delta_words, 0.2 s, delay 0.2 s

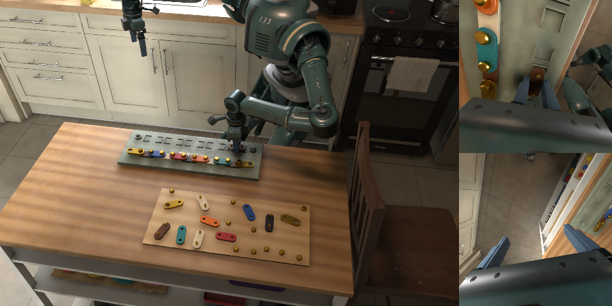R -345 774 1358, 0 100 0, 46 0 -89, 110. L 27 1009 1051, 3 100 2, 15 -3 99, 25. Base. Camera 1043, 0 71 71, 100 0 0

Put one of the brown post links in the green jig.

R right 0 L down 2 tipnear 2 tipleft 2 close 24 B500500500
